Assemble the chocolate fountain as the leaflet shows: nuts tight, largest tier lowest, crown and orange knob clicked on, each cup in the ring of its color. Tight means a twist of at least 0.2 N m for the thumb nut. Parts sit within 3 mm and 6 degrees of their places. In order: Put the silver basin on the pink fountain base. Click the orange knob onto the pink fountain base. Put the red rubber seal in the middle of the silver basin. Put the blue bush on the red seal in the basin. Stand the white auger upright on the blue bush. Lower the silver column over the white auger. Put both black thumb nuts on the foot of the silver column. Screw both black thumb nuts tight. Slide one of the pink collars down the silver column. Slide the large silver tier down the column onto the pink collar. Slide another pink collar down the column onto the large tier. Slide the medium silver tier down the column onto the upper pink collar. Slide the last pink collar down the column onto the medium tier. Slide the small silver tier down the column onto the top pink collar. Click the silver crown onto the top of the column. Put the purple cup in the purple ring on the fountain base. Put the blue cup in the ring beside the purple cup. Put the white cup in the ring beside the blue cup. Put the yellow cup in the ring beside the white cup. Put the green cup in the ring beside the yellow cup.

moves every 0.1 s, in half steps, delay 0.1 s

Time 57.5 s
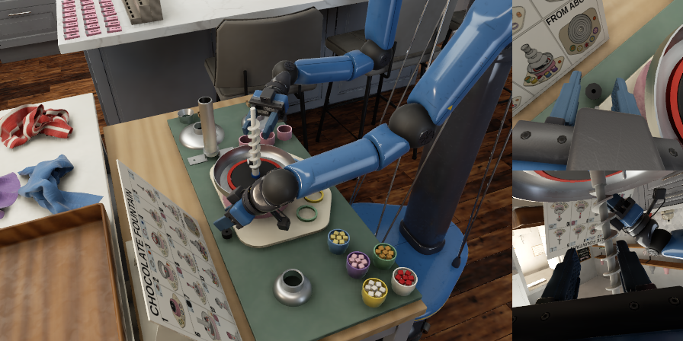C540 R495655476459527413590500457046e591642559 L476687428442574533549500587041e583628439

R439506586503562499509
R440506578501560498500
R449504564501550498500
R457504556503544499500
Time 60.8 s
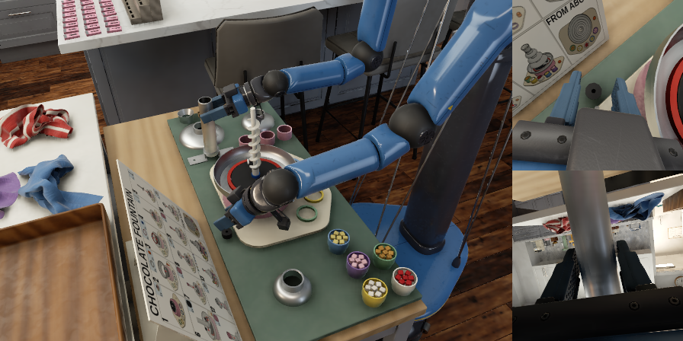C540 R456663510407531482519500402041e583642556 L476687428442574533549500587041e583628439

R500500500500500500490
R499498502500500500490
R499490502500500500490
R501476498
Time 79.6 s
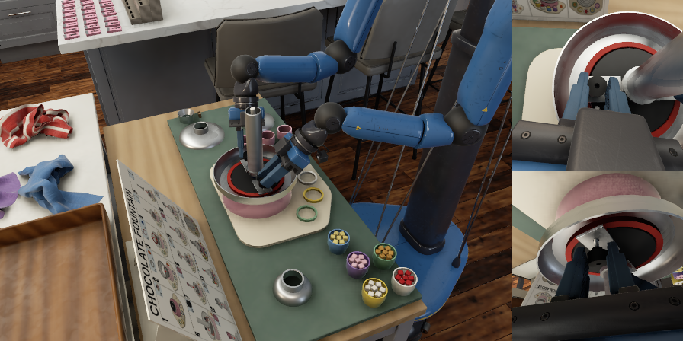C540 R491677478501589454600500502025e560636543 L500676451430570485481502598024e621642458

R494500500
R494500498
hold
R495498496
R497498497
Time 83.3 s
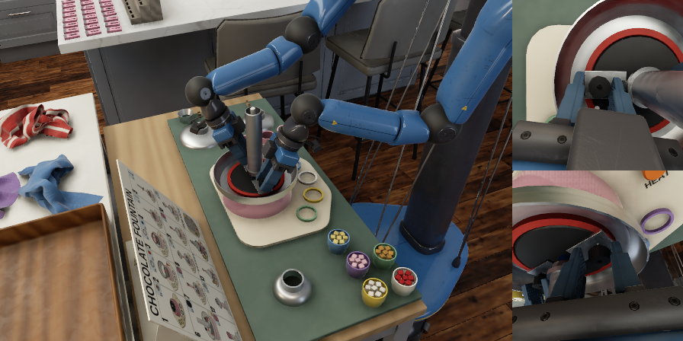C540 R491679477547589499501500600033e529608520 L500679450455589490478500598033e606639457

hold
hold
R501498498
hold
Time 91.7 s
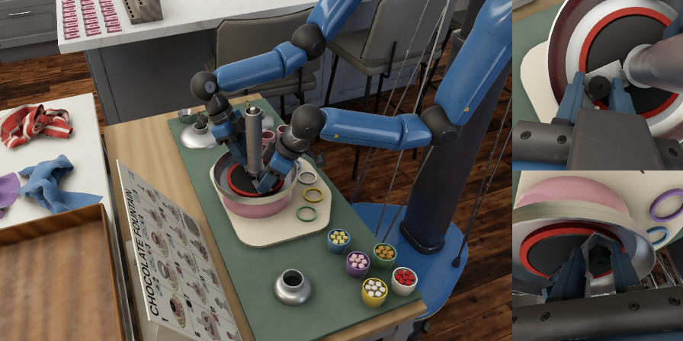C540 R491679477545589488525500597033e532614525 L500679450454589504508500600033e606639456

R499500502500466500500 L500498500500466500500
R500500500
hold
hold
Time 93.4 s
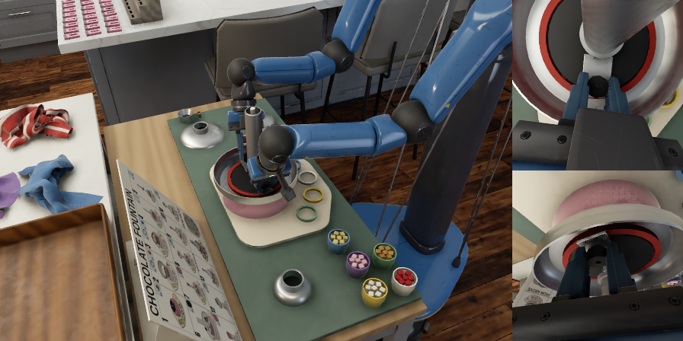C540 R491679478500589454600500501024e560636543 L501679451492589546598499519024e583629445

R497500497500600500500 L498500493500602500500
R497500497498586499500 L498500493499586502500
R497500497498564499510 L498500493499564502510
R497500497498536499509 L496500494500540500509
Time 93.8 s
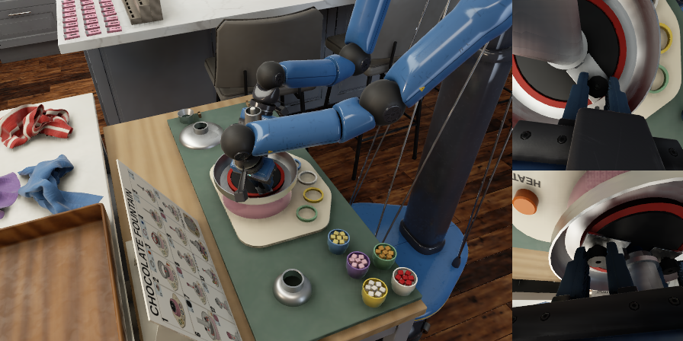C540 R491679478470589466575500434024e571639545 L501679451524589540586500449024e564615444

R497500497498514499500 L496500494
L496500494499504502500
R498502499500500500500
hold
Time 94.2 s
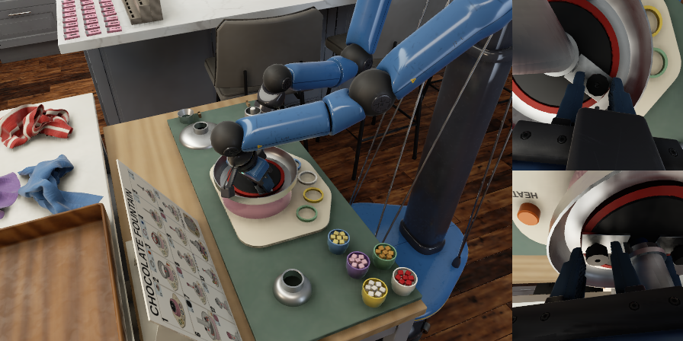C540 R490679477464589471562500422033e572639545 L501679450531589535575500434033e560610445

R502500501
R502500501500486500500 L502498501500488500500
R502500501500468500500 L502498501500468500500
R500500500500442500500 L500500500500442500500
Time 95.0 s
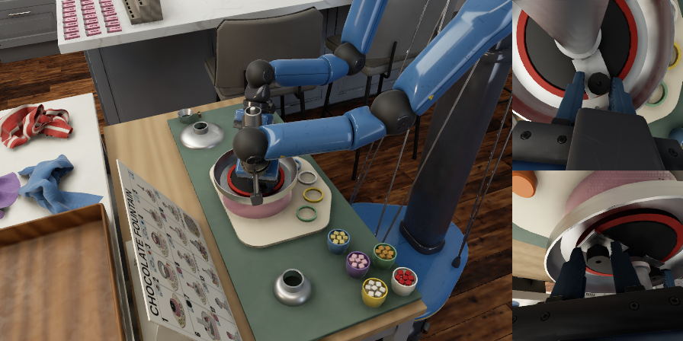C540 R490679477492589455598500482033e562636543 L501679450501589546600500499033e580627445

R502500501500396500500 L500500500500396500500
R501500503502394501500 L500500500500396500500
R499498502502396501500 L500500500500396500500
R500498500500398500500 L500500500500396500500
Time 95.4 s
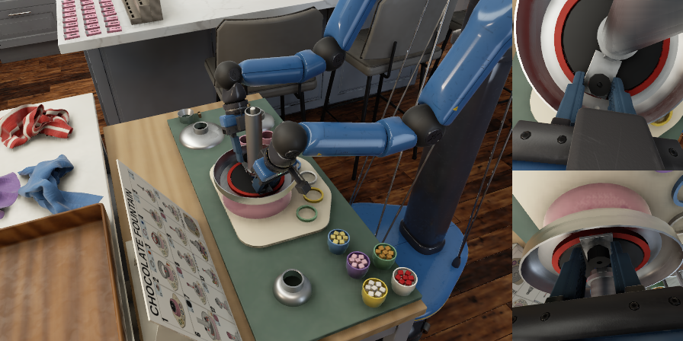C540 R491679477527589463582500558033e543626535 L501679450468589532570500571033e599637451

R502498501500398500500 L498500499502398501500
R502498501500410500500 L500500500501410503500
R500498500500432500500 L500500500499432502500
R500500500499456502467 L500500500500456500467
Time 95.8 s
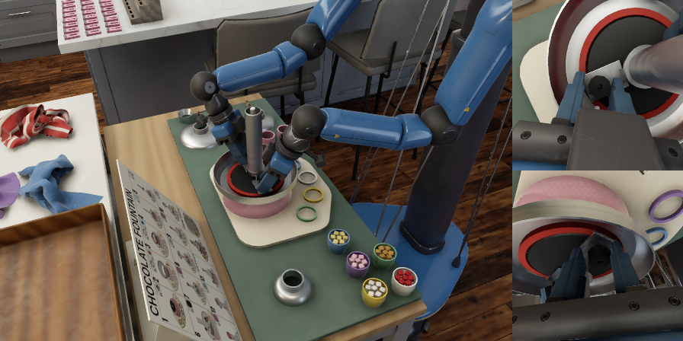C540 R491679477545588489524500597033e531612523 L501679450454589503507500600033e607639456

R499500502
R502500501500496500500 L502500501500496500500
hold
R501500498
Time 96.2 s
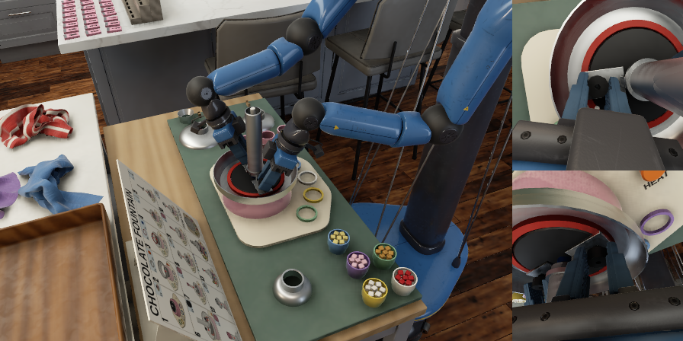C540 R491679478546589495511500599024e530610522 L500679451454589497493500600024e607639457

hold
R501500498500510500500 L501498498500510500500
R501500498500528500500 L501498498500528500500
R501500498500552500500 L501500498500552500500
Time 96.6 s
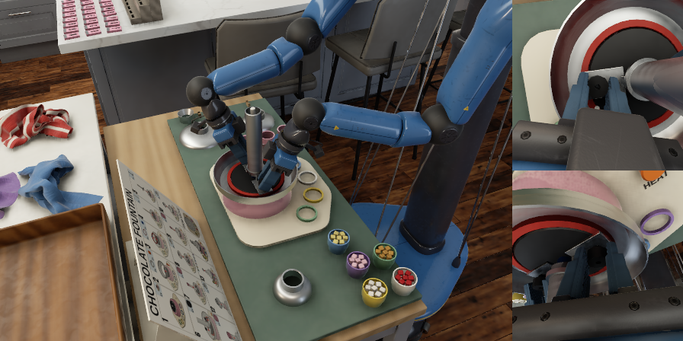C540 R491679478546589494513500599024e530611522 L500679451454589499496500600024e607639456

R501500498500578500500 L501500498500578500500
R499500497500596500500 L501500498500594500500
R500500496500602500500 L501500496498600499500
R500500496500604500500 L501500496498604499500
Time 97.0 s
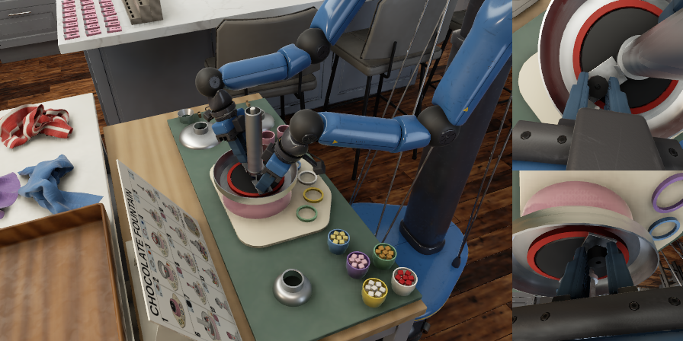C540 R491679478533589468570500571024e544627535 L501679451462589526556500583024e599637451

R500500496500606500500 L501500496500606500500
R498500495500606500500 L500500496500606500500
R498500495500606500500 L500500494498604499500
R498500495500604500500 L500500494500604500500
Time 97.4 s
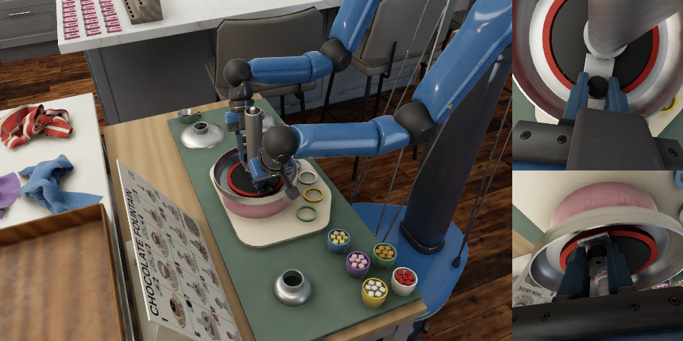C540 R491679478504589454600500510024e558635542 L501679451488589545596500527024e585630446

R497500497500602500500 L498500493500602500500
R497500497498594499500 L498500493499594502500
R497500497498572499500 L498500493499574502500
R497500497498548499500 L497500492499550502500
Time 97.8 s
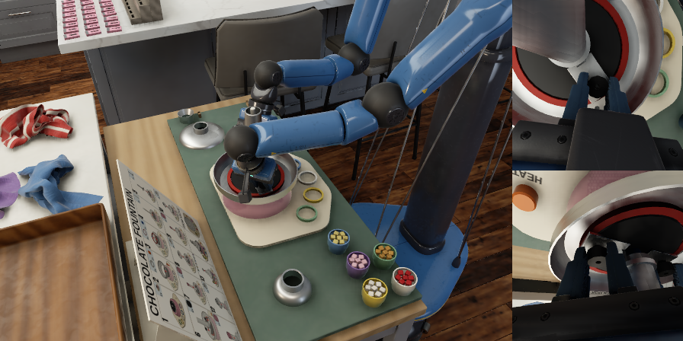C540 R491679478469589466574500433024e572639545 L501679451525588539585500447024e562613444

R497500497497524501500 L496500494499524502500
hold
L496500494
hold
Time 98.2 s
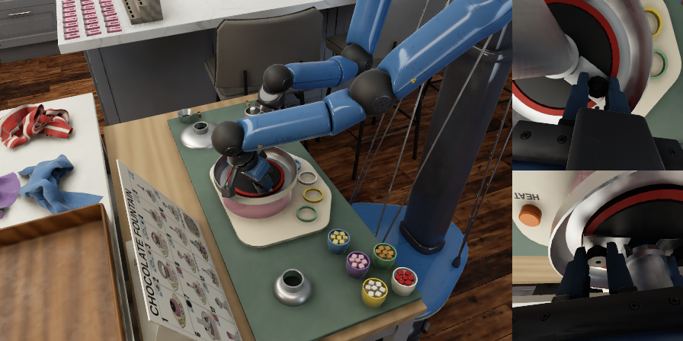C540 R491679478464589471563500422024e572639545 L501679451531588535576500435024e560611445

R497500497500500500510 L496500494500502500510
R497500497498500499509 L496500494500502500509
R497500497497500501500 L496500494499500502500
hold
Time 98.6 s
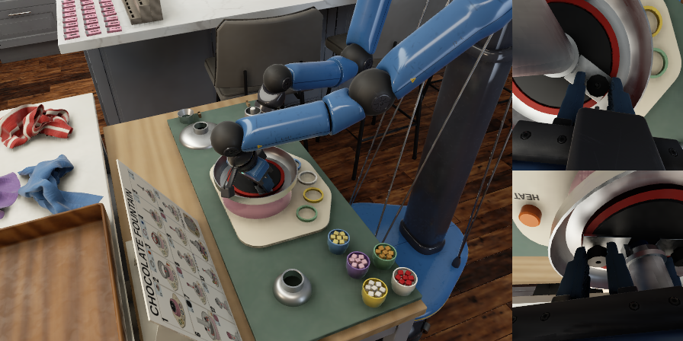C540 R491679478464589471563500422029e572639545 L501679451531589535575500434034e560610445

hold
hold
R501500503500494500500 L501498503500494500500
R500500500500476500500 L501498503500476500500
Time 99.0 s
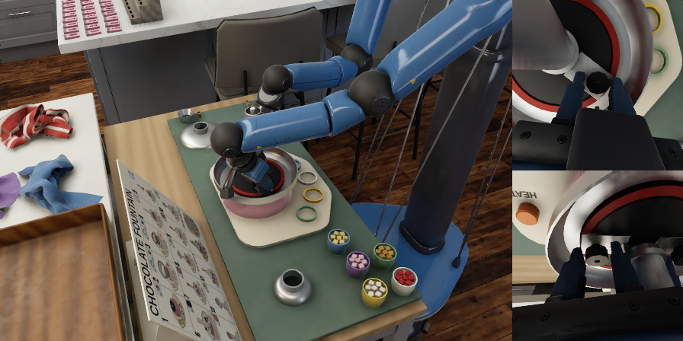C540 R490679477465589470564500423033e572639545 L501679451530589535577500436033e560611445

R500500500500454500500 L500500500500454500500
R501498498500428500500 L500500500500428500500
R501498498500408500500 L500500500500408500500
R502500501500400500500 L500500500500400500500
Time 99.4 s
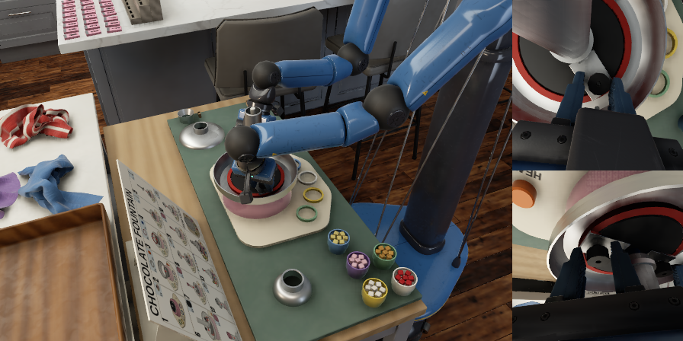C540 R490679477480589459590500456033e570639545 L501679451513589544596500473033e568619444

R501500503502396501500 L500500500500396500500
R502498501502394501500 L499500502502396501500
R502498501500396500500 L499500502502396501500
R500498500500396500500 L500502500500396500500
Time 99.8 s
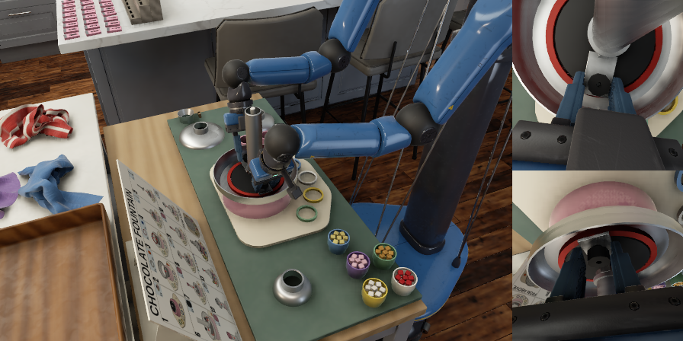C540 R491679477515589457594500533033e555633541 L501679451478589540587500549033e588632447

R499498502500396500500 L500502500500396500500
R501498503500398500500 L500500500500398500500
R502500501500404500500 L500498500500404500500
R500498500502422501500 L500498500501422503500
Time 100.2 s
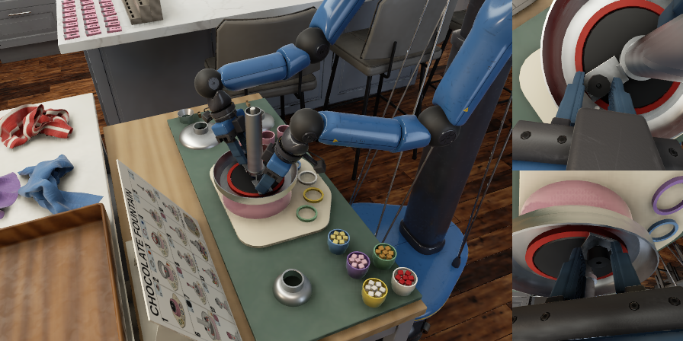C540 R491679478542589480544500590033e537620530 L501679451456589512527500596033e604638454

R500498500501446503467 L500500500501446503467
R502500501499472502500 L500500500500472500500
L502500501
hold
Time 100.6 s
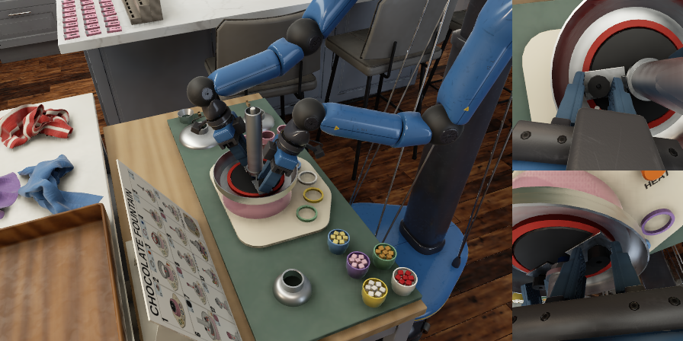C540 R491679478546589495511500599031e530611522 L501679450454589497493500600030e607639457

L501500498500500500500
hold
R500500500500504500500 L501500498500502500500
R500500500500520500500 L501500498500520500500
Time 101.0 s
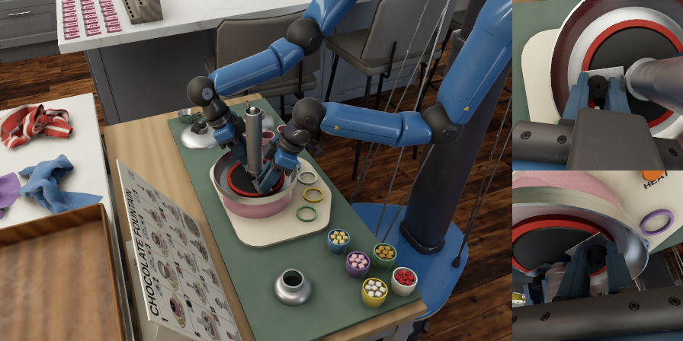C540 R491679478546589495512500599024e531611522 L501679451454589498494500600024e607639457

R500500500500542500500 L501500498500542500500
R498500499500568500500 L501500498500568500500
R498500499500588500500 L501500498500588500500
R499500497500600500500 L501500498500598500500
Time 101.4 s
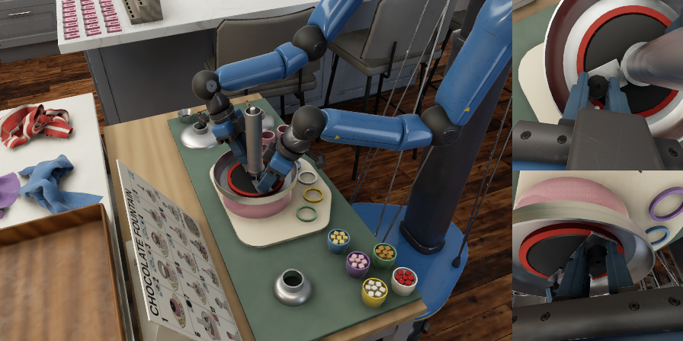C540 R491679478538589474556500583024e539622531 L501679451458589520541500591024e603638453

R498500499500604500500 L501500498498604499500
R499500497500604500500 L501502498498606499500
R498500499500604500500 L501502496500604500500
R498500499500604500500 L501502496498604499500
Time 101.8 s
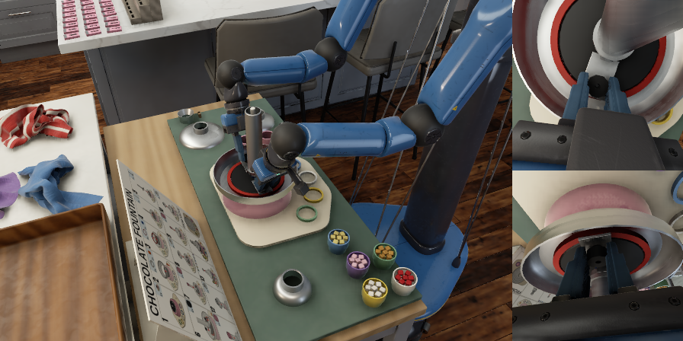C540 R491679478512589456596500527024e552632539 L501679451480589542590500543024e592634448

R498500499500604500500 L501502496498604499500
R498500499500602500500 L501502496500602500500
R498500499500598500500 L500502496499600502500
R498500499498580499500 L500500496499582502500
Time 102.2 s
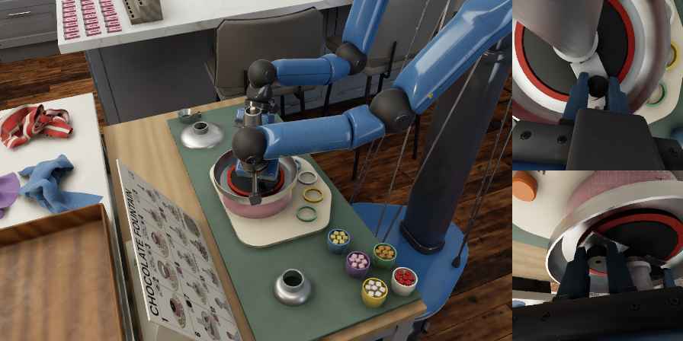C540 R491679478477589460587500451024e568638545 L501679451515588544595500467024e572621444

R498500499498558499510 L500500496500560500510
R498500499500534500509 L500500496500534500509
hold
hold
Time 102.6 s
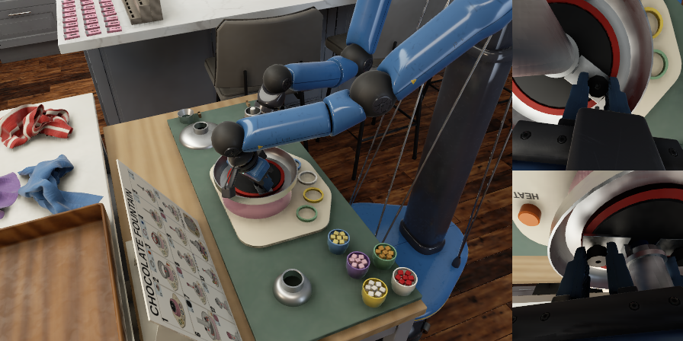C540 R490679478464589472562500422029e572639545 L501679451531588535576500435028e560611445

hold
R503500499500484500500 L500500500499486502500
R502500501500462500500 L499500502499464502500
R502500501500436500500 L501500503500438500500
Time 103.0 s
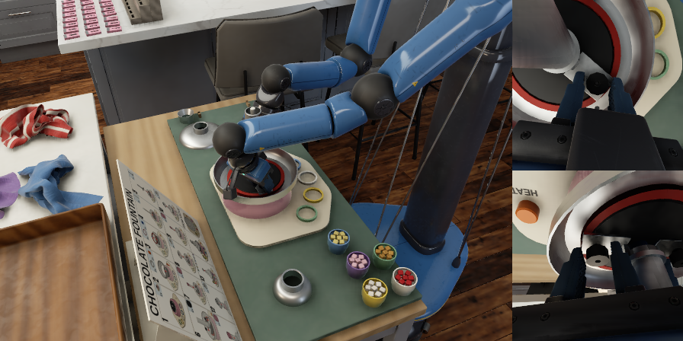C540 R490679477467589469569500428033e572639545 L501679451527589537581500441033e561612445

R502500501500414500500 L500500500500414500500
R501500498500402500500 L500500500500402500500
R501500498500398500500 L500500500502398501500
R500498500500396500500 L499500502502396501500
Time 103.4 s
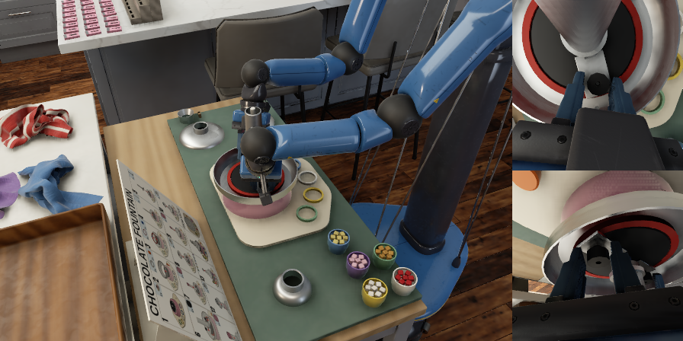C540 R491680477493589455599500485033e565638544 L501679451499589545600500503033e576625444

R501498503500394500500 L499500502500394500500
R502498501500394500500 L499500502500394500500
R502498501500396500500 L500500500502396501500
R502498501502398501500 L498500499502398501500
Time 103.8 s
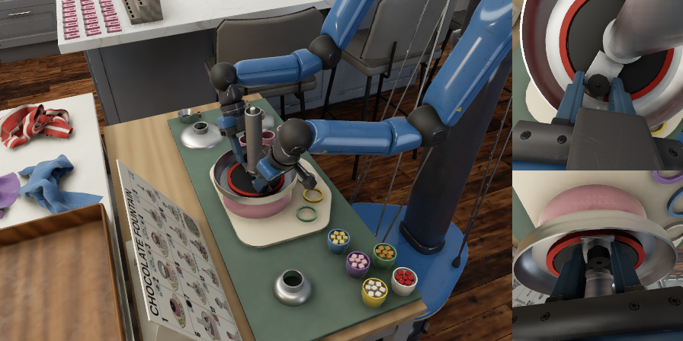C540 R491680478532589466573500568033e543626534 L501679451463589527560500580033e600637452

R500498500502400501500 L498500499500400500500
R500498500500414500500 L500500500500414500500
R499500502500436500467 L502500501502436501467
R501500503499462502500 L500500500502462501500
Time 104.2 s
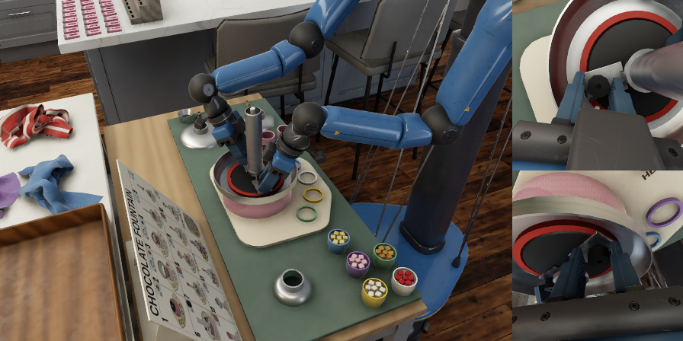C540 R491679478545589490522500598033e532614525 L501679451454589502505500600033e606639456

L501500498500484500500
R500500500500498500500
hold
hold
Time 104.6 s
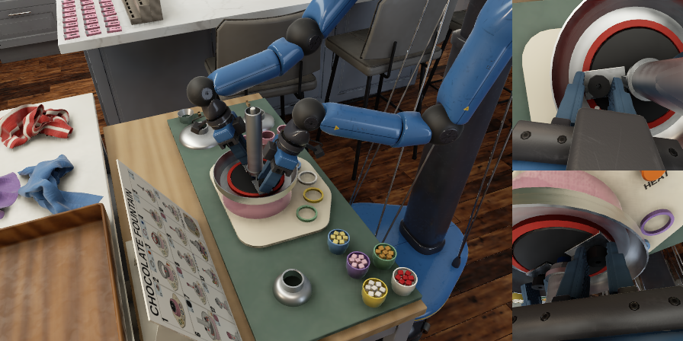C540 R491679478546589495511500599024e530611522 L501679450454589497493500600033e607639457

L500500500
hold
hold
R500500500500512500500 L501500498500512500500
R500500500500532500500 L501500498500532500500
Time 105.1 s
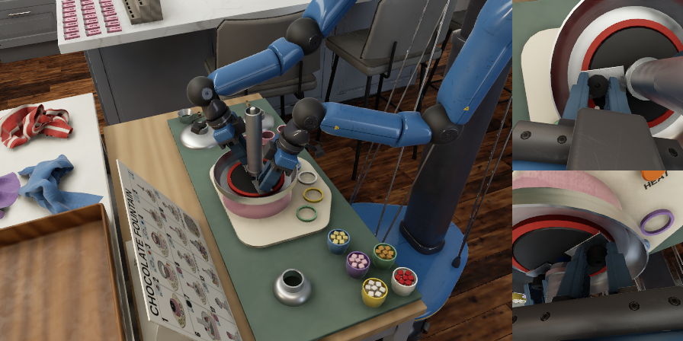C540 R491679478546589495511500599024e530611522 L501679451454589497493500600024e607639457

R501500498500558500500 L501500498500558500500
R501502498500582500500 L500500500500582500500
R499502497500596500500 L500500500500596500500
R499502497500602500500 L501500498500602500500
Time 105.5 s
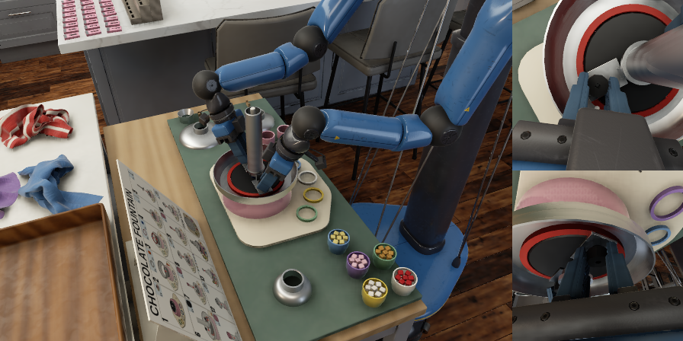C540 R491679478540589477550500587024e537620530 L501679451457589516534500594024e604639454

R499502497500606500500 L501502498500604500500
R499502497500606500500 L501502498500604500500
R499502497500604500500 L501502498500604500500
R499502497500604500500 L501502498500604500500
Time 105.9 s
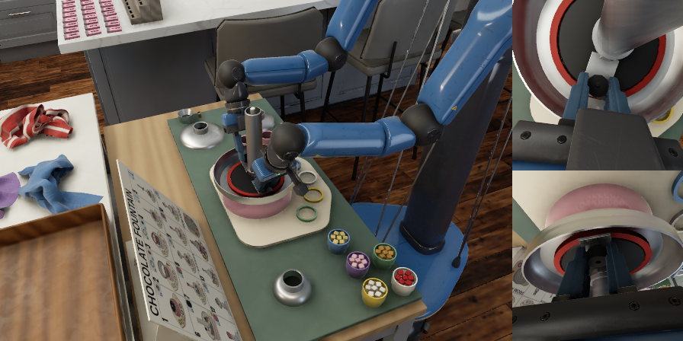C540 R491679478507589455599500515024e559635542 L501679451485589544594500533024e584630446

R499502497500604500500 L501502498500604500500
R498502499500602500500 L501502498500602500500
R498502499498590499500 L501502496500590500500
R498500499498568499500 L500500496500568500500
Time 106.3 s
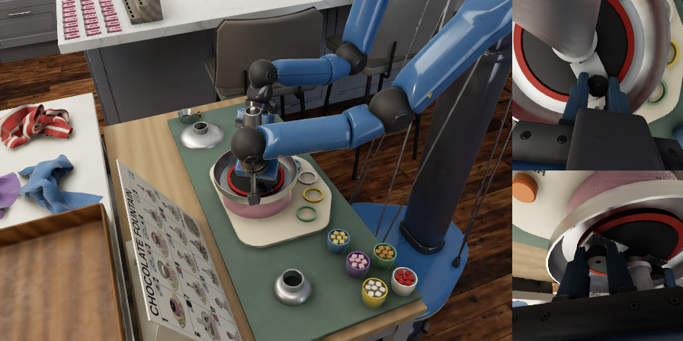C540 R491679478474589463582500442024e571639545 L501679451520589542591500458024e565615444

R498500499500544500500 L500500496500544500500
R498500499500520500500 L499500497500522500500
hold
hold
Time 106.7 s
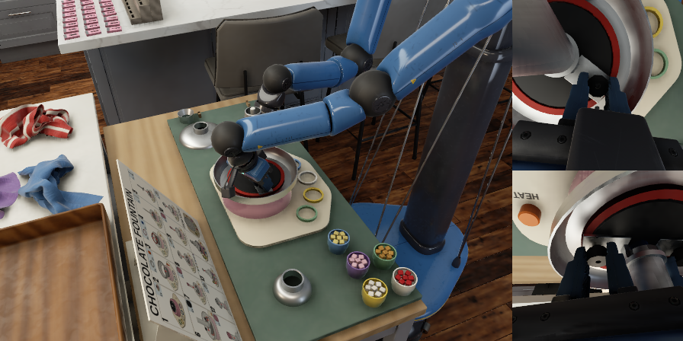C540 R491679478464589471563500422024e572639545 L501679451531588535575499434024e560610445

R498500499500500500510 L499500497499500502510
R498500499500500500509 L499500497499500502509
hold
hold
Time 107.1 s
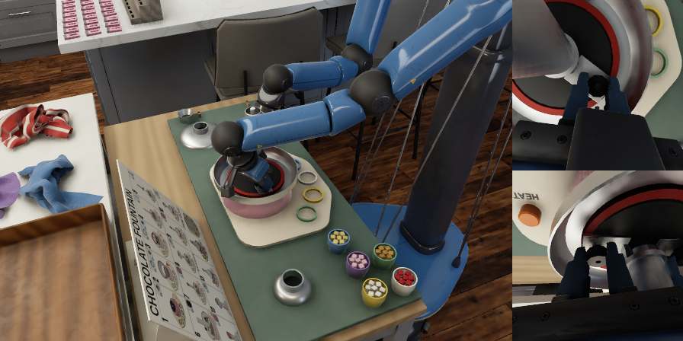C540 R491679478464589471563500422024e572639545 L501679451531589535575500434024e560611445

L499500497500500500500
hold
R500500500500498500500 L500500500500498500500
R502500501500482500500 L502500501500482500500
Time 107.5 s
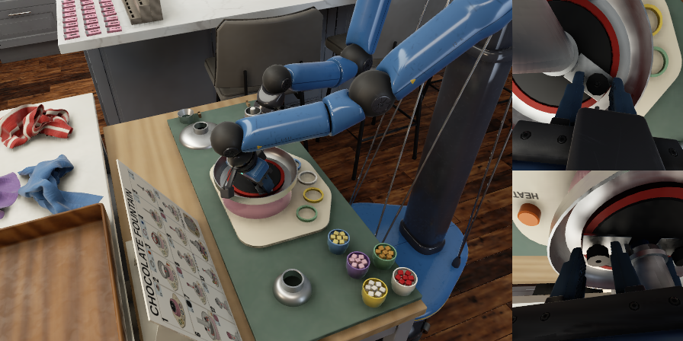C540 R490680478465589471563500422033e572639545 L501679451531589535575500434034e560610445

R503500499500462500500 L502500501500460500500
R503500499500436500500 L499500502500434500500
R500498500500412500500 L500500500500412500500
R500498500500400500500 L500500500500402500500
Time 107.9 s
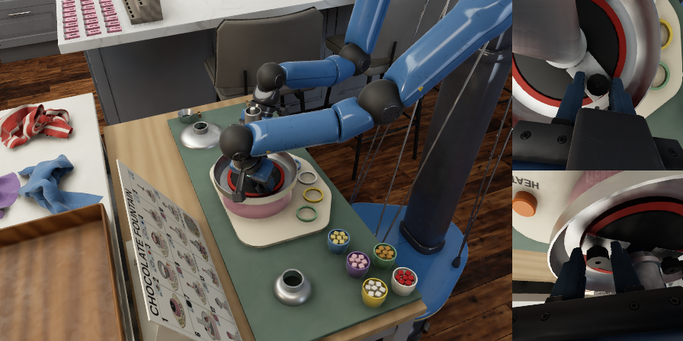C540 R491680478474589463582500443033e570639545 L501679451519589542591499459033e567617444

R502500501500396500500 L500500500500398500500
R502500501500396500500 L499500502500396500500
R500498500500396500500 L499500502502394501500
R500498500500396500500 L499500502501394503500
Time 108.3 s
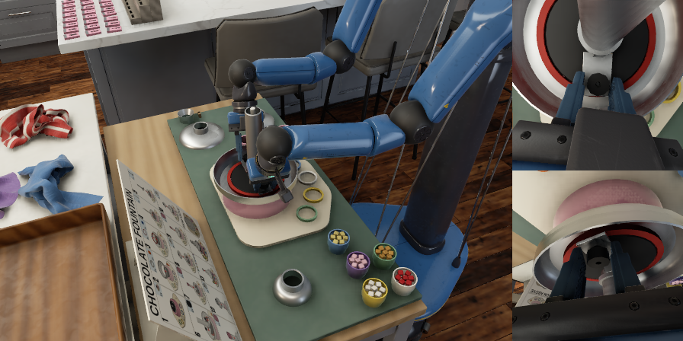C540 R491680478508589455598500517033e556634541 L501679451485589543594499534033e587631447

R501498503500396500500 L500500500500396500500
R502498501500398500500 L500500500500398500500
R500498500500400500500 L500500500500400500500
R502500501502416501500 L500500500502418501500
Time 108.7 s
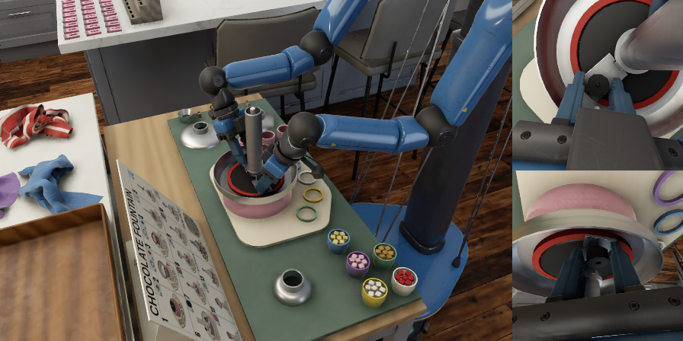C540 R491680478538589474557500582033e538622531 L501679451458589519541500591033e603638454

R501500503502438501467 L501500498502438501467
R499500502499464502500 L501500498500464500500
R500498500
L499500502500498500500
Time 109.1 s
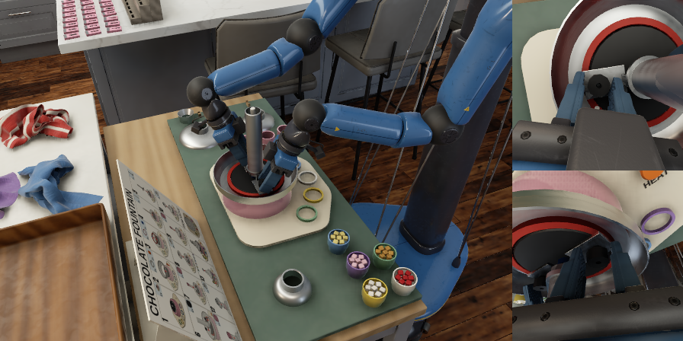C540 R491679478546589495511500599032e530611522 L501679450454589497494500600033e607639457

R502500501500500500500
hold
hold
R500500500500514500500 L501500498500514500500
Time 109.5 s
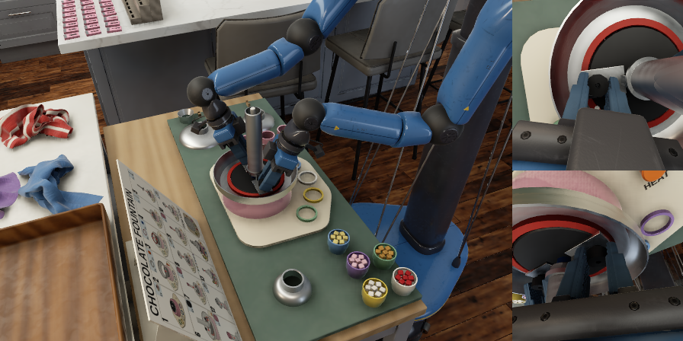C540 R491679478546589495511500599024e530611522 L501679451454589497493499600024e607639457

R500500500500534500500 L501500498500534500500
R500502500500562500500 L500500500500560500500
R500502500500586500500 L500500500500584500500
R500502500500598500500 L500500500500598500500
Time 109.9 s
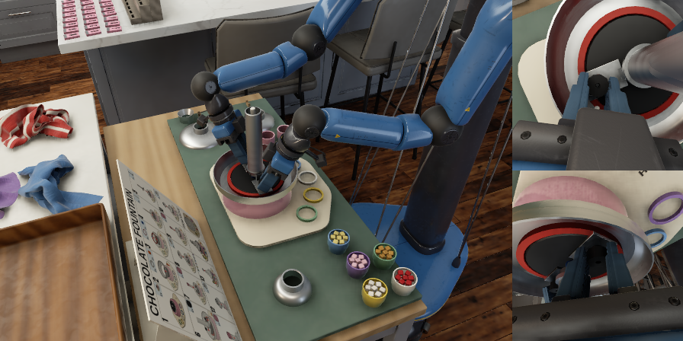C540 R491679478539589476552500585024e538621530 L501680451457589517536499593024e604639454

R500502500500602500500 L500500500500602500500
R501502498500604500500 L501500498500604500500
R501502498500604500500 L501500498500606500500
R498502499500604500500 L501500498500604500500
